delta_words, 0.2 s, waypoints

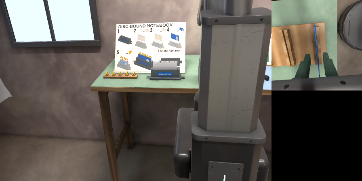R 370 446 1204, 0 100 0, -20 0 -98, 26. Base. Camera 551, -3 42 90, 100 7 0

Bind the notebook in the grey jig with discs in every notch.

R down 4 tipaway 0 B500500500
